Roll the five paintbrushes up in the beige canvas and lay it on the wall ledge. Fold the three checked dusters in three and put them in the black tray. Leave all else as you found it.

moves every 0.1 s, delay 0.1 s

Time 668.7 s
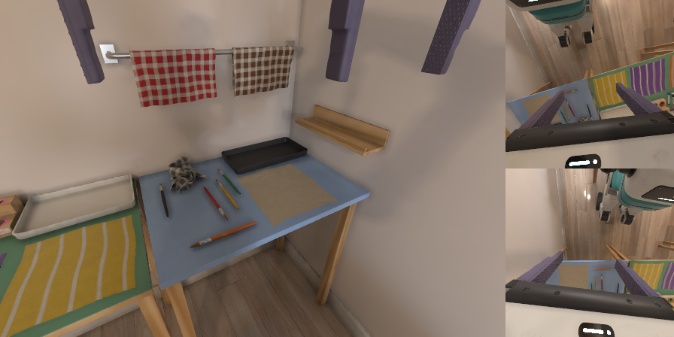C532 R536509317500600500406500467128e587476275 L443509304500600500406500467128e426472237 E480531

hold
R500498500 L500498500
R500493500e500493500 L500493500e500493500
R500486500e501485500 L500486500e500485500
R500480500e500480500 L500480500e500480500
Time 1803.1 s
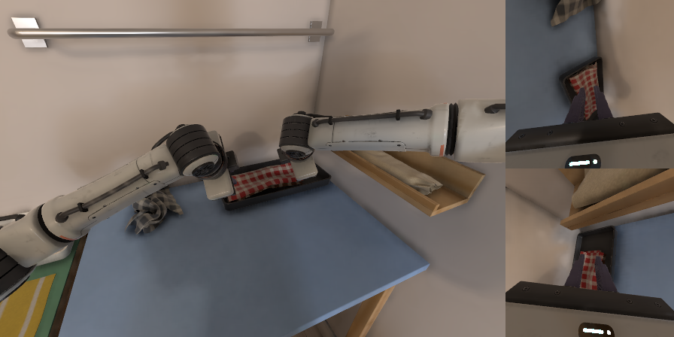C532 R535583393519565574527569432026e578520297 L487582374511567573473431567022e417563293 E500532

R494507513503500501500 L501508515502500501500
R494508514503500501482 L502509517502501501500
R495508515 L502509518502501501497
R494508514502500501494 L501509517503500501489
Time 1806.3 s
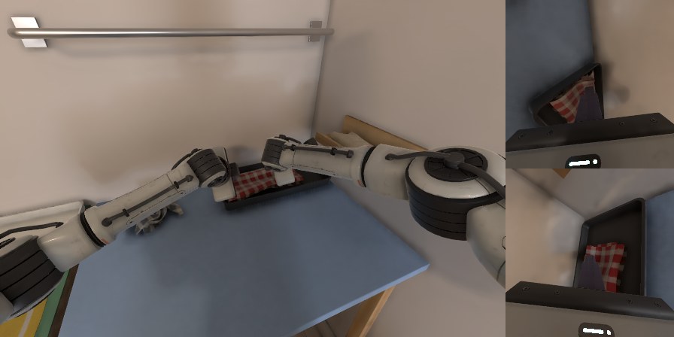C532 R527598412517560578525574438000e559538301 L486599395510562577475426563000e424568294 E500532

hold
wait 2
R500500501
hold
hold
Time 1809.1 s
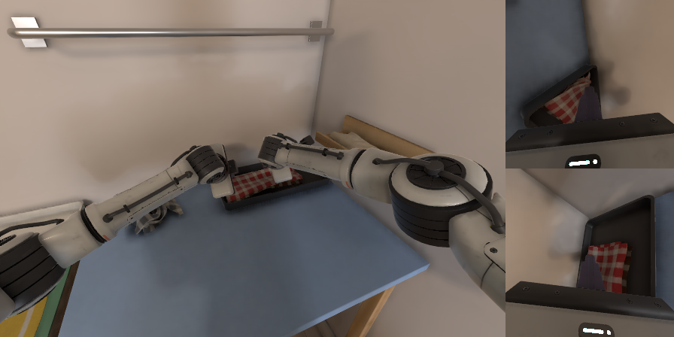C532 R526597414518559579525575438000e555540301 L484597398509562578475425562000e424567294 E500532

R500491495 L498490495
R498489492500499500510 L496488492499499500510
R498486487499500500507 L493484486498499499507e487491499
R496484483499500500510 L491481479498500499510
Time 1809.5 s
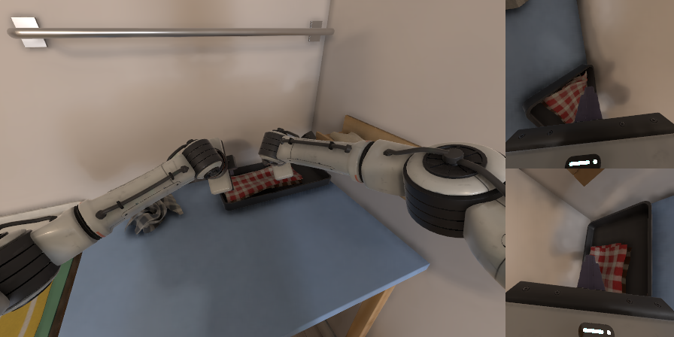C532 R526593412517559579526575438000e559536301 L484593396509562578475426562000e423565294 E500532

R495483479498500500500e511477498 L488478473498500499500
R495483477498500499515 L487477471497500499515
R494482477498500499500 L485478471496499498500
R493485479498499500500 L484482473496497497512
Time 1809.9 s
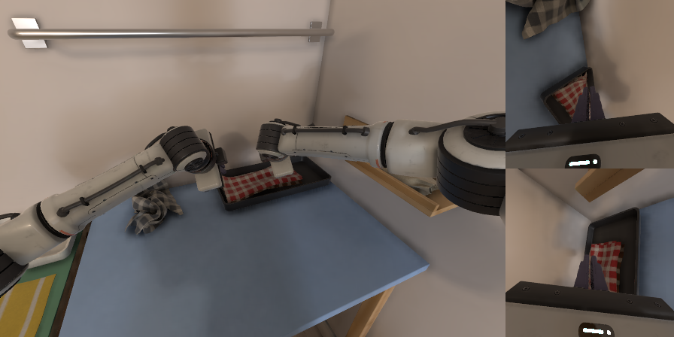C532 R524586403517560578526573437015e564527300 L479583385510564576473428564004e413562292 E500532

R492488482499499501500 L483486476497495494500
R491491485499498502504 L483491479497492492500
R489494487499498502500 L482496481496490491500
R489496488499498503500 L482498483496489490503
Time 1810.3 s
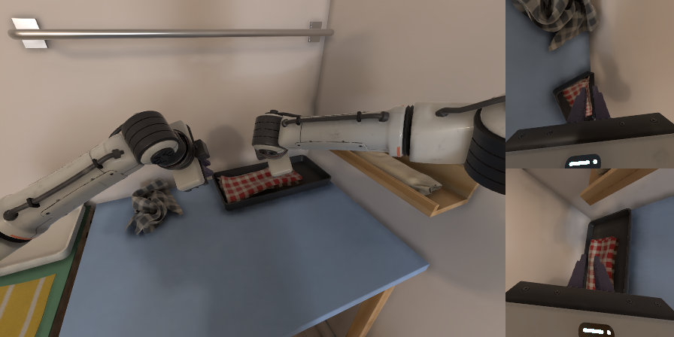C532 R520580395515562577526573437019e568521299 L471577374510567574463434565016e405561288 E500532

R488497489499497503500 L481499484497489489500
R489496489499497502504 L481500483497489489500
R489496488499497502500 L481499483497489490500
R489495489500497503500 L481499484497489490503
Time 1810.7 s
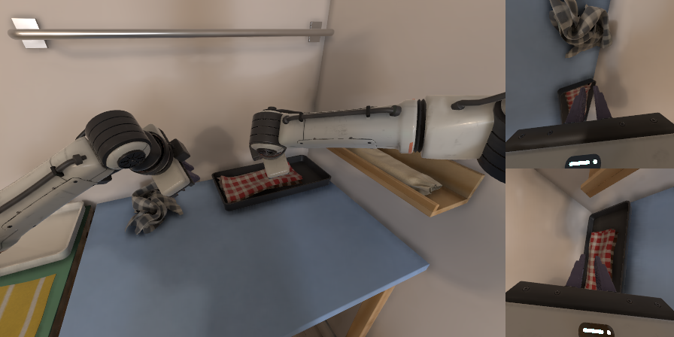C532 R515578390510563577526573437023e570519298 L463576366509569572442445560019e399564283 E500532

R489496489500498503500 L481499484497489490500
R488497489499498502503e499494498 L481499483497489489500
R488496489499497502500 L481499483497489489500
R489495489499497503500 L481499484497489490500
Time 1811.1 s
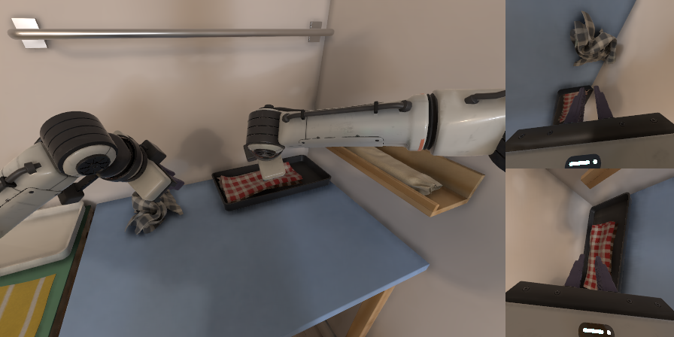C532 R510576385504564577526574437026e571517297 L455576358508570571425458550022e393566278 E500532

R490496488499497503500 L481499484497489490500
R489496489500497502504 L481499483497489490504
R488496489500497502500 L482500484497490490500
R489496489499497503500 L482503486497491491500
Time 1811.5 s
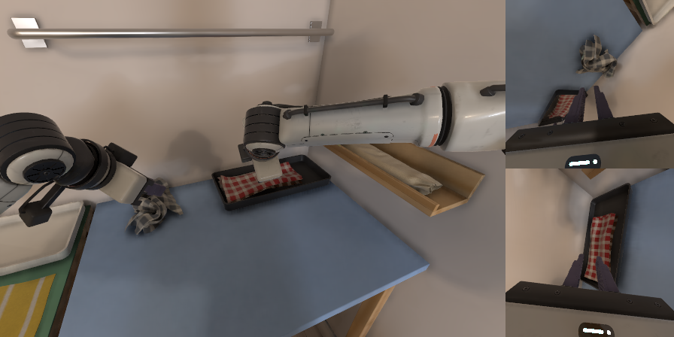C532 R505574380498564576526574438030e573515296 L446575351508572569411473538022e387567271 E500532

R490497490499497503500 L482507488497492492500
R489497491499497503500 L482510490498493494500
R490497491500496504500 L482513492499494495500
R490498491500496504500 L483514493499496495500
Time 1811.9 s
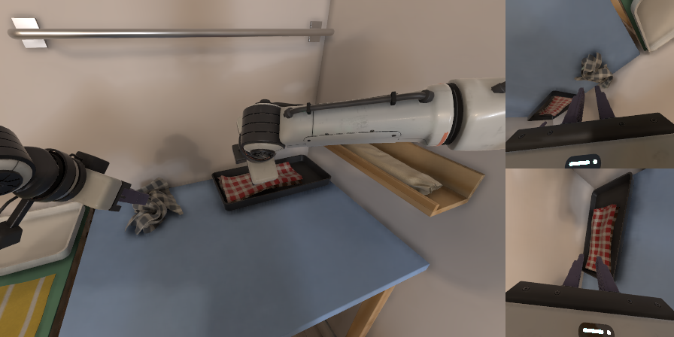C532 R500573375492565575525575438030e574515296 L438578345508573568405486527026e381568262 E500532

R491498491499496504500 L484515493498496496500e486495477
R490498491499496504500 L483515494498496496500
R491498492500496504500 L483515494499496496500
R490498492500496503500e504498498 L483515493499495496500
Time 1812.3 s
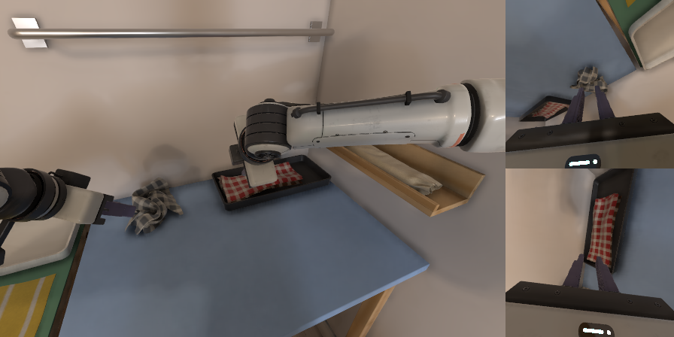C532 R496572371483565574524576440030e577515295 L431584342509574567402493521026e375566251 E500532

R491498492499496503500e503497498 L485514494499496496500
R493499493499496503500 L487512495499497497500
R495499496 L490508496499497498500
R497500497500499501500 L494505498
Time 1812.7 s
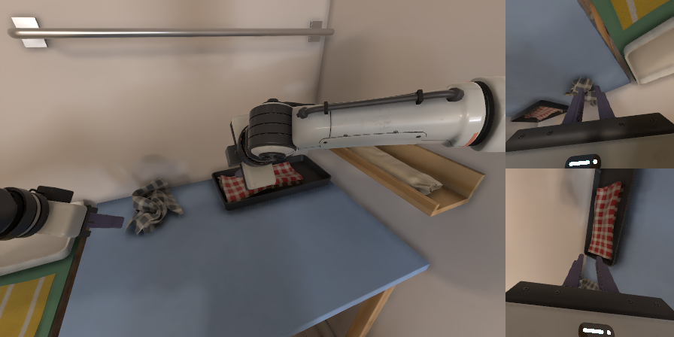C532 R492571368475564573524577441030e579514295 L424590340509574566401499515026e370562242 E500532

hold
hold
L500500500
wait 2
L501500500500500501500
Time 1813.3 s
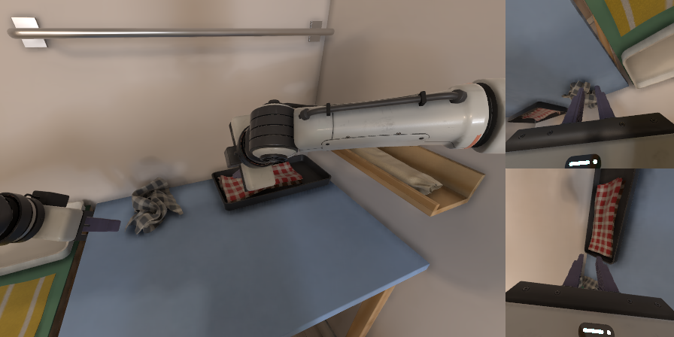C532 R491571367474564572524577441030e579514295 L423591339509575566401500513026e369561240 E500532

L501501500501500503500
L502502501501500506500
L503503502501499509497
L504504503501499511500
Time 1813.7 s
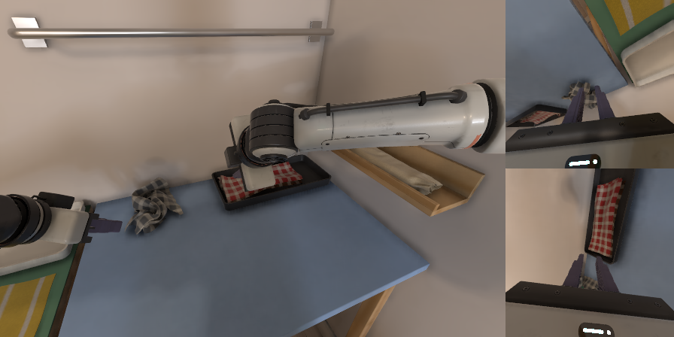C532 R491571367474564572524577441030e579514295 L423592339505574567401495513026e370563242 E500532

L505504503501499513500
L505503503501499513500
L505503503501499513500
L504503503501500512500
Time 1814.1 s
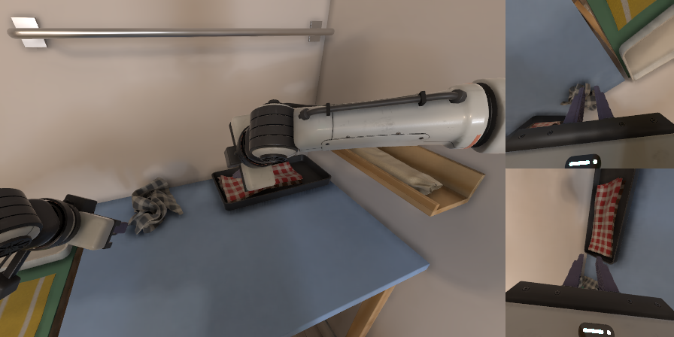C532 R491571367474564572524577441030e579514295 L425594341489572568404474511023e376570251 E500532

L503504503501500510500
L502505504501499507500
L501505504500500504500
L499505504500500502500
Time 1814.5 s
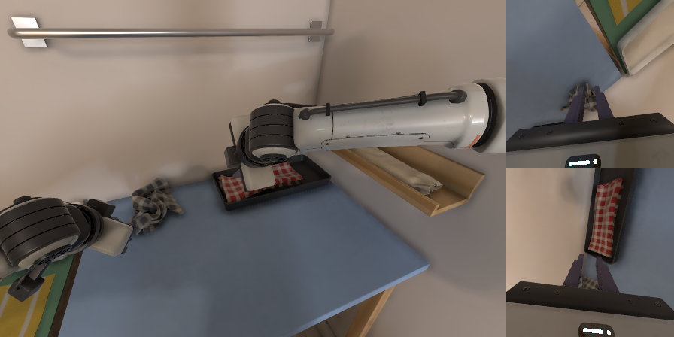C532 R491571367474564572524577441030e579514295 L427595342479569569408461511023e381574258 E500532

L498505505
L499505505
L499505505
L499505505
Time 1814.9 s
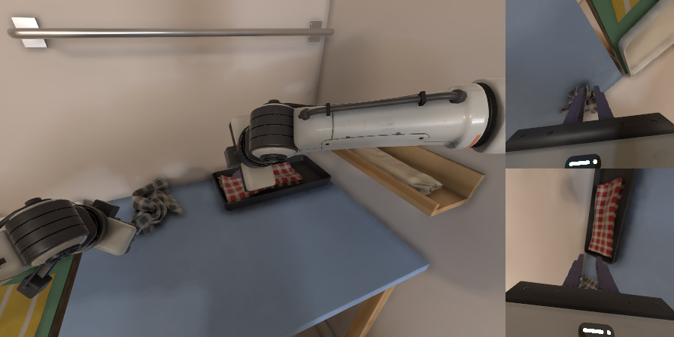C532 R491571367474564572524577441030e579514295 L426597344478569569409460510023e382574258 E500532

L498505504
L498505504
L499504504
L500503503
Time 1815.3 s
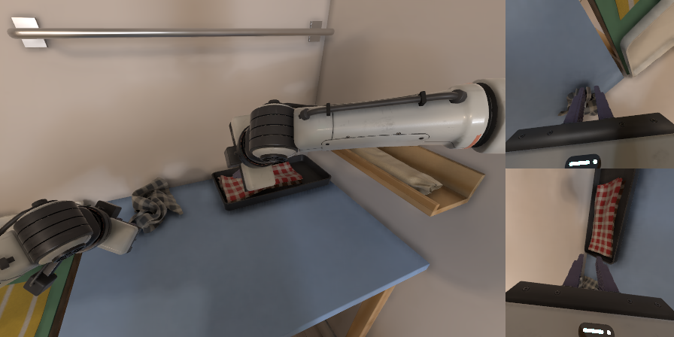C532 R491571367474564572524577441030e579514295 L425600346478569569409460510023e382575258 E500532

hold
hold
L499500500
hold
hold
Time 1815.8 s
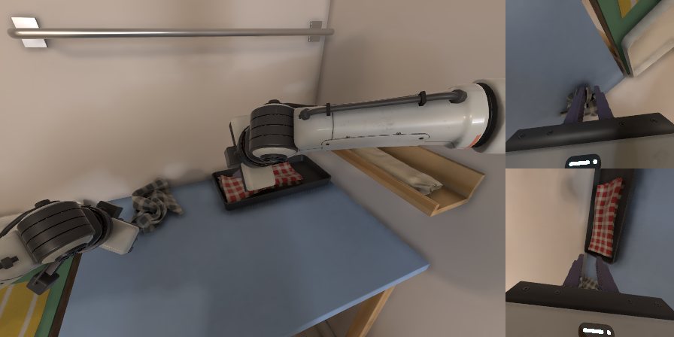C532 R491571367474564572524577441030e579514295 L425600347478569569409460511023e382575258 E500532

hold
L500500501
hold
L501499502
hold
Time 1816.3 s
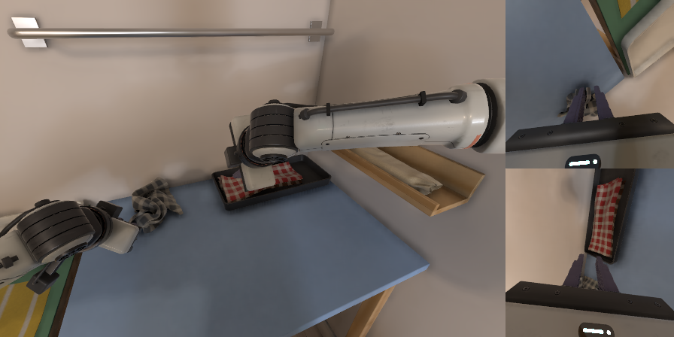C532 R491571367474564572524577441030e579514295 L425600347478569569409460510023e382575258 E500532

L500500502500500501496
hold
hold
L501500500
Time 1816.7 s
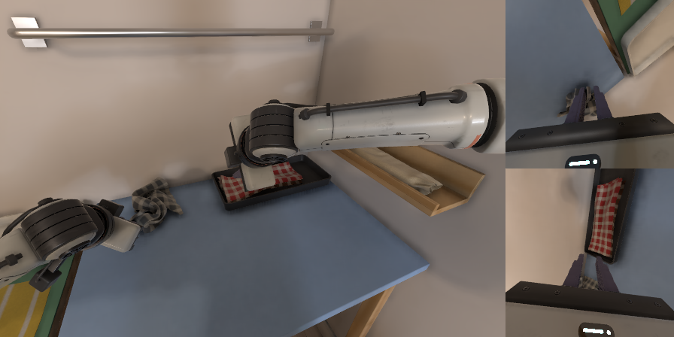C532 R491571367474564572524577441030e579514295 L425600348477569569409460510019e383575259 E500532

L501500500500500500496
hold
L500500500500500500497
L501500500
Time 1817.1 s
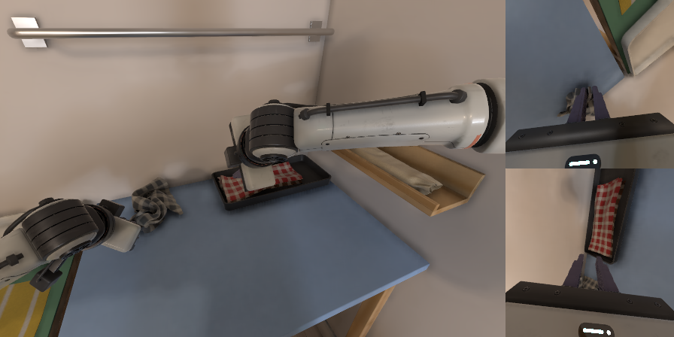C532 R491571367474564572524577441030e579514295 L425600348477569569409460510012e383576259 E500532

L501500500500500500488
hold
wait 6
L501499500
L501497500
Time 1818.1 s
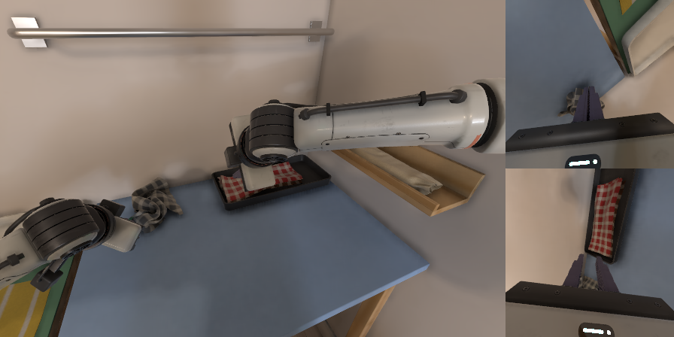C532 R491571367474564572524577441030e579514295 L426600348477569569409460510002e383576259 E500532

L502494500
L502491500
L503488500
L504487499
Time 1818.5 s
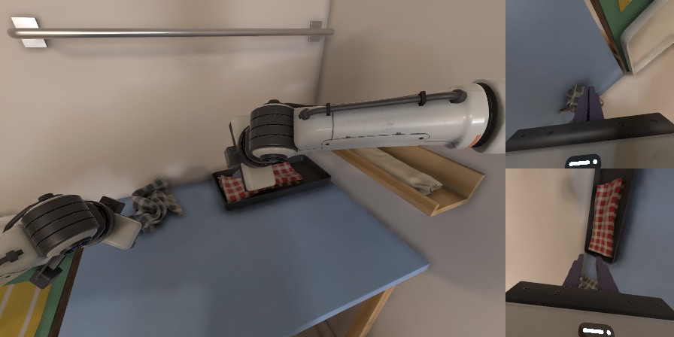C532 R491571367474564572524577441030e579514295 L426598348477569569409460510002e383575260 E500532

L504486499
L503486500
L504485500499501500500
L504483500499502501500
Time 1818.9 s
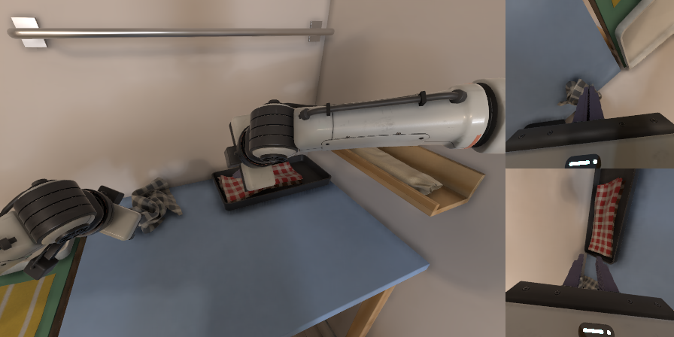C532 R491571367474564572524577441030e579514295 L428592348477569569409460511002e385574264 E500532

L504481499499503502500
L505478498498505502500
L506475498498506503500
L506473498498507504500
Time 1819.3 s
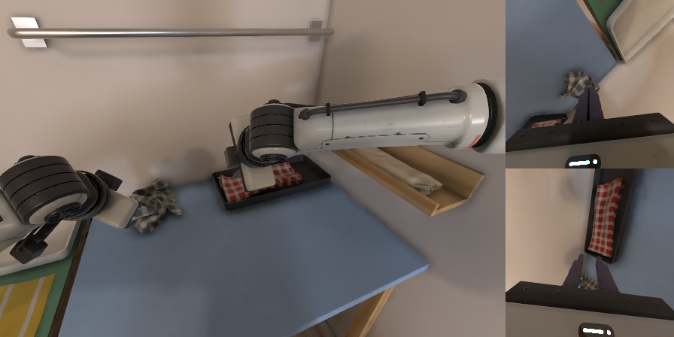C532 R491571367474564572524577441030e579514295 L430583347479570568411458516002e386571268 E500532

L505473499497507504500e502482512
L505473499497507504500e500477511
L506473498498507504500e498474509
L506473498498507504500e499473509
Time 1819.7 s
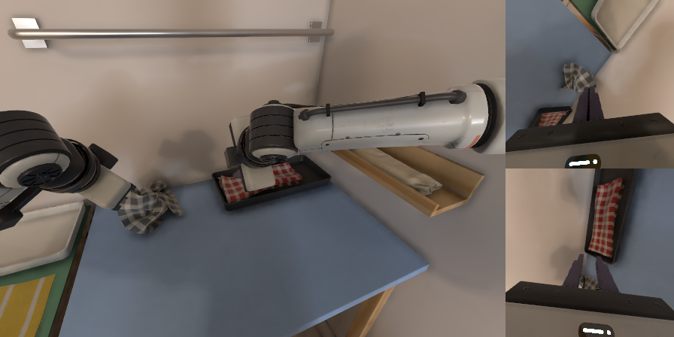C532 R491571367474564573524577441030e579514295 L432573347482571568415454525002e387563273 E500532

L505474498497507504500e498473507
L504474498497508504500e497473504
L504474498498507504500e498473503
L504475498498507503500e499474502
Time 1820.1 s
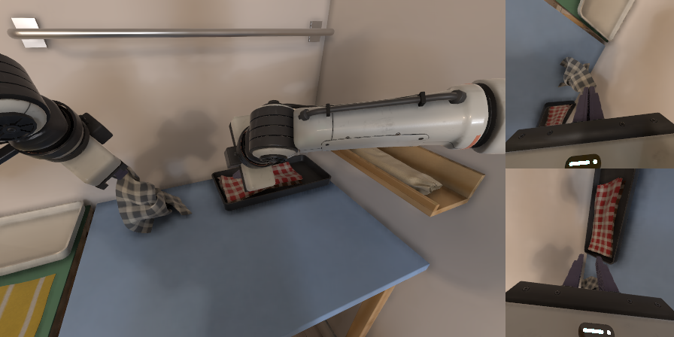C532 R491571367474564572524577441030e579514295 L435559346485573567423449538002e386551276 E500532

L504475497498507503500e499474501
Re500501500 L503475497498507504500e500475501
L503475497498507504500e501475500
L503475497498507504500e501475499
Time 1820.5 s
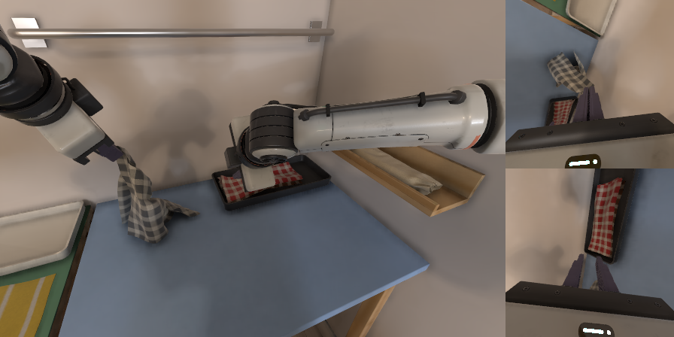C532 R491571367474564572524577441030e579515295 L436548344488574566430446547002e386540277 E500532

L503475497498506503500e500475497
L503475497498506503500e501476497
L503476497498507504500e504476498
L503476497498507504500e504476497
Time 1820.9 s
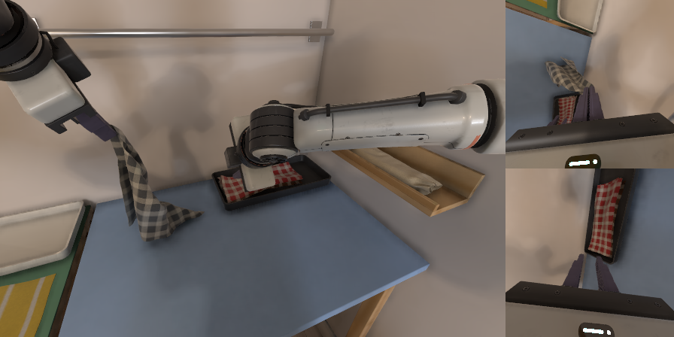C532 R491571367474564572524577441030e579515295 L438537343490576565438445556002e387528276 E500532

L503475497498507504500e504476496
L503475497498506504500e505477496
L503475497498506503500e505477495
L503475498498507503500e505477494
